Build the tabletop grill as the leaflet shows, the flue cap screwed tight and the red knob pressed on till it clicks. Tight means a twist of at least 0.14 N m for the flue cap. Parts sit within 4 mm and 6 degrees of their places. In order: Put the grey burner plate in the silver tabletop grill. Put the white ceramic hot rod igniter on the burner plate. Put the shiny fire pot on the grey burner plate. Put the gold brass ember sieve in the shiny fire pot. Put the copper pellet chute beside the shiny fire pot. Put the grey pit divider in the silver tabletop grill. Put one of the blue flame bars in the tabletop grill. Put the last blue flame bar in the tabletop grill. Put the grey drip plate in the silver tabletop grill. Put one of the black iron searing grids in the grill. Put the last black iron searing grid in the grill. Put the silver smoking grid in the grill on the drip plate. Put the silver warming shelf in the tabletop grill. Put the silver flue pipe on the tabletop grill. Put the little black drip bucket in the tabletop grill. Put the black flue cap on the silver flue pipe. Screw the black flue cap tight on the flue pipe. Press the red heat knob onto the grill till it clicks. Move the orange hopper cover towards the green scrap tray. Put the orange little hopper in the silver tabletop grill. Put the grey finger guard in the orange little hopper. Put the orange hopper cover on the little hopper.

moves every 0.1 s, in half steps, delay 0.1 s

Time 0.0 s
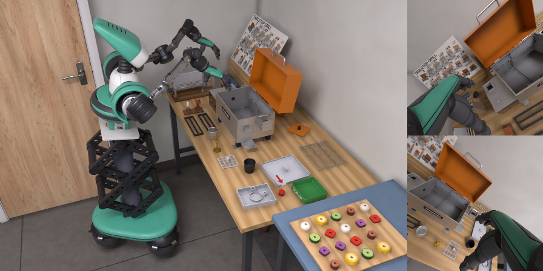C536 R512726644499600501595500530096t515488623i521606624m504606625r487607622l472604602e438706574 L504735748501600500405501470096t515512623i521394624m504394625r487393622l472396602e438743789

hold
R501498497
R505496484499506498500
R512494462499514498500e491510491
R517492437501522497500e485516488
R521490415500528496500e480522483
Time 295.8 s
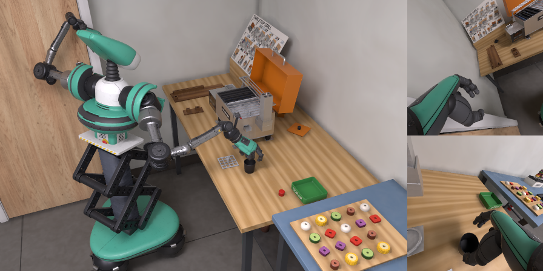C536 R553800613511597523591500458071t515504625i523590626m506590625r490540566l479539560e451762567 L347723768500600500419500441035t515478624i524428626m506428625r490459566l478461560e279739733

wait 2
R497518499502500499500e498488496
R496536500e495476491
R496542497e497470490
R499534498e503470492
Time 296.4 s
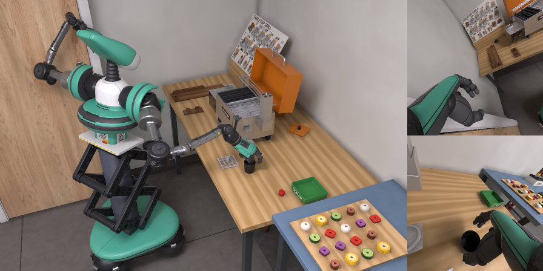C536 R552805613511597524591500458071t515504625i523590626m506590625r490540566l479539560e451759566 L347723768500600500419500441035t515478624i524428626m506428625r490459566l478461560e279739733

R500530500e506474495
R500528500e507484496
R500516500e504492498
hold
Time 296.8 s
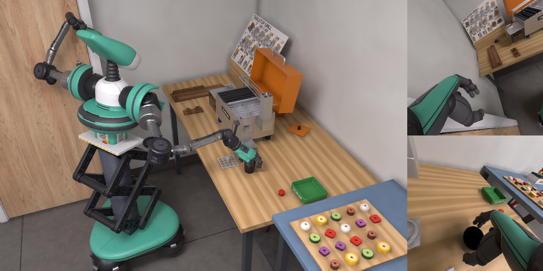C536 R552811613511597524591500459071t515504625i523590626m506590625r490540566l479539560e452754565 L347722768500600500419500441035t515478624i524428626m506428625r490459566l478461560e279739733

hold
hold
Rt500502500i500498500m500497500
Rt500505500i500496500m500495500
Rm500495500
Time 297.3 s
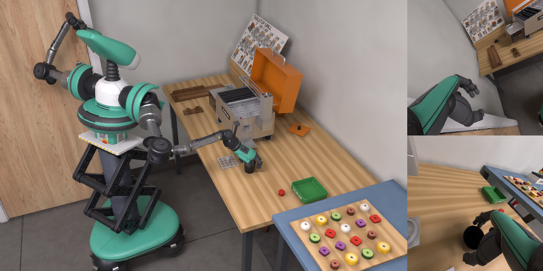C536 R552811613511597524591500459067t515506625i523588626m506587625r490540566l479539560e452754565 L347723768500600500419500441035t515478624i524428626m506428625r490459566l478461560e279739733

Rt500504500i500496500m500495500
Rt500504500i500496500m500495500
Rt500504500i500496500m500495500
Rt500504500i500496500m500495500
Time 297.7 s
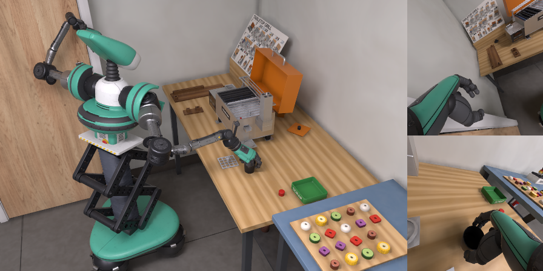C536 R552811613511597524591500459056t515511625i523583626m506581625r490540566l479539560e452754565 L347723768500600500419500441035t515478624i524428626m506428625r490459566l478461560e279739733

Rt500504500i500495500m500495500
Rt500504500m500495500
Rt500499500i500495500m500501500
Ri500495500m500501500
Ri500498500
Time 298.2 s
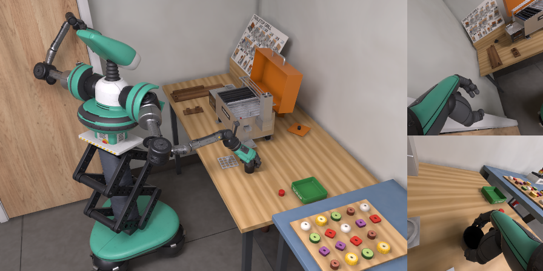C536 R552811613511597524591500459051t515512625i523578626m506578625r490540566l479539560e452754565 L347723768500600500419500441035t515478624i524428626m506428625r490459566l478461560e279739733

R500498500t500507499m500496499r500500499l500500499
R500484500500502500500t501514499i500497499m500494499r500500497l500500497
R500474500t501517498i499494499m500492499l501500497
R500478500i499493499r500500497
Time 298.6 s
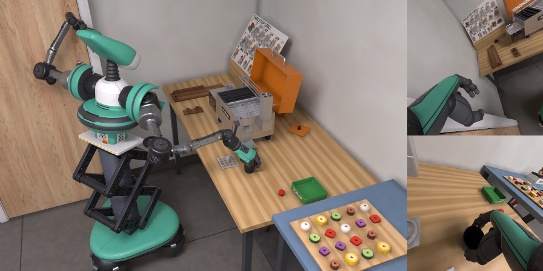C536 R552809613511596524591500458049t515514624i524577626m506578625r490540564l479539558e452753565 L347723768500600500419500441035t515478624i524428626m506428625r490459566l478461560e279739733

Ri499491499m500491498r500500497l501501497
hold
Rr500500497
Rt501515498r500501497l500500498
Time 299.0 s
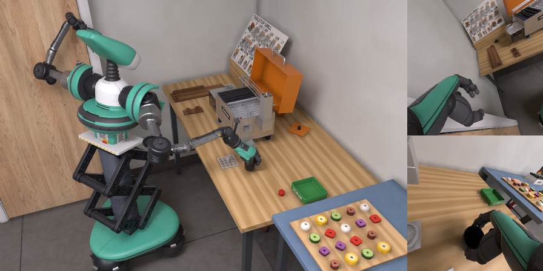C536 R552808613511597524591500458048t515514624i524577625m506577625r490540561l479540555e452753565 L347723768500600500419500441035t515478624i524428626m506428625r490459566l478461560e279739733

hold
R499490503i499493499r500501497l500500498
R500474504
R505462513
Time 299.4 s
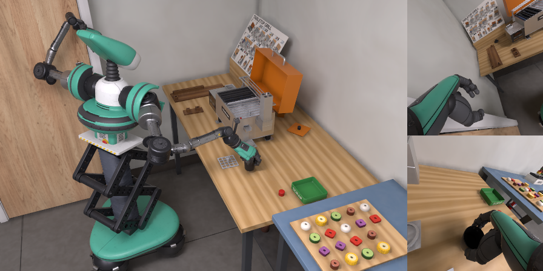C536 R552807613511597524591500458048t515514624i524577625m506577625r490541558l479540553e452753565 L347723768500600500419500441035t515478624i524428626m506428625r490459566l478461560e279739733

R509454527r499501499l500501499
R512458541498500501500e537494510
R517468554e549496515
R522480563497500504500r500502499l500501499e561496522
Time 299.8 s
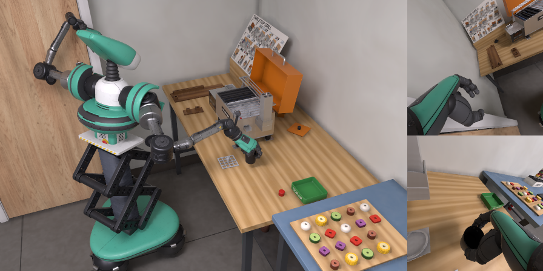C536 R553799618511597523591500458048t515514624i523577625m506577625r490541557l478541552e456751566 L347723768500600500419500441035t515478624i524428626m506428625r490459566l478461560e279739733

R525490568e569492527
R523496565497500504500e564488527
R517498554e547490525
R511498533
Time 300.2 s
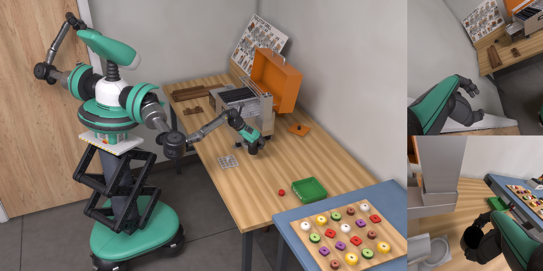C536 R558796633508597521591501458048t515514624i523577625m506577625r490543556l478542551e471749572 L348722768500600500419500441035t515478624i524428626m506428625r490459566l478461560e279739733

R506498515
hold
hold
hold
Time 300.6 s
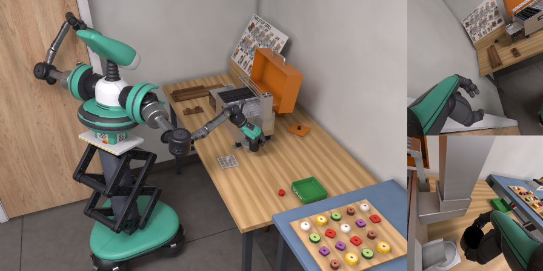C536 R559796636509597521591501458048t515514624i523577625m506577625r490543556l478542551e473749573 L347723768500600500419500441035t515478624i524428626m506428625r490459566l478461560e279739733

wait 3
R497498506500498500500
R493500517498494501500
R490500528498492501500
R487500536498492501500
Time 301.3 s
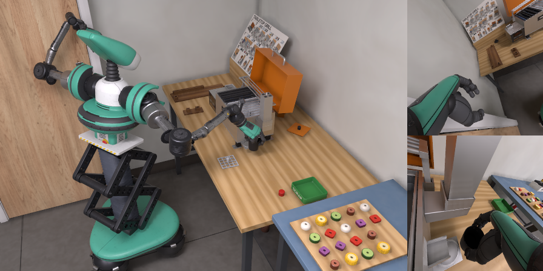C536 R558796639507598521592501461048t515514624i523577625m506577625r490543556l478542551e474748574 L347723768500600500419500441035t515478624i524428626m506428625r490459566l478461560e279739733

R486500539500492500500
R486500539500490500500
R487500536500490500500
R487500536498490501500
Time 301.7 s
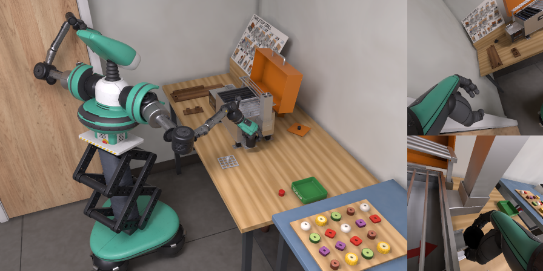C536 R555797646506598521594501466048t515514624i523577625m506577625r490543556l478542551e476747575 L347723768500600500419500441035t515478624i524428626m506428625r490459566l478461560e279739733

R490504528498492501500
R495508516500496500500
R498512505
R498512501e498506501
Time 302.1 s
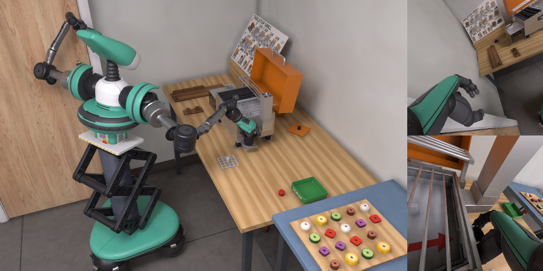C536 R554798651505598521595501470048t515514624i523577625m506577625r490543556l478542551e479746577 L347723768500600500419500441035t515478624i524428626m506428625r490459566l478461560e279739733

R500512500
R500508500
hold
hold
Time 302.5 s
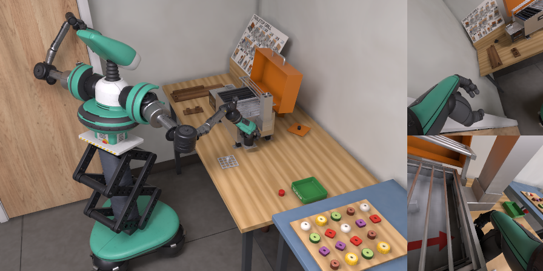C536 R554800651505598521595501470048t515514624i523576625m506577625r490543556l478542551e479747577 L347723768500600500419500441035t515478624i524428626m506428625r490459566l478461560e279739733

R500504500
hold
Rt500511499i500495499m500494499
Rt500504500i500498500m500498500
Rt500499500i500501500m500501500
Rt500499500i500502500m500501500
Rt500498500i500502500m500502500
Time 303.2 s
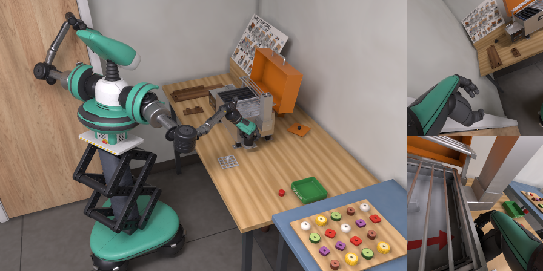C536 R554800651505598521595501470051t516512624i524577625m506578625r490543556l478542551e479747577 L347723768500600500419500441035t515478624i524428626m506428625r490459566l478461560e279739733

Rt500498500i500503500m500502500
Rt500495500i500506500m500506500r500499501l500499501
Rt500497500r500499502
Rt500499500i500504500r500498506l501498505
Rr500499504l501499504
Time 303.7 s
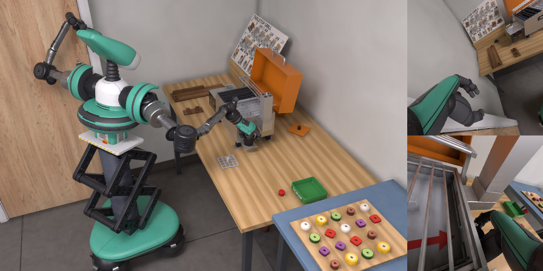C536 R554800651505598521595501470060t516508624i524583625m506583625r490542557l478541552e479747577 L347723768500600500419500441035t515478624i524428626m506428625r490459566l478461560e279739733

R499498498r500497504l501498504
R493496486r500499505l501500504
R487492471
R484488456
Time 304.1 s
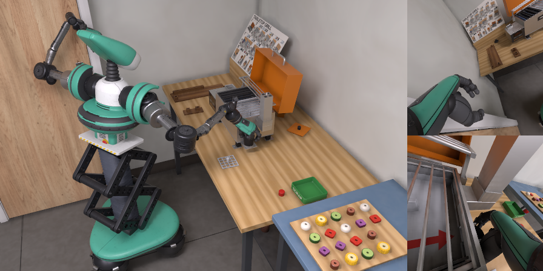C536 R553800650505598521595501470061t516509624i524585625m506585625r490539563l479539557e478747576 L347723768500600500419500441035t515478624i524428626m506428625r490459566l478461560e279739733

R481484447l500500501e448512471
R478482437r500500501e438514467
R479480439e439510471
R488486459
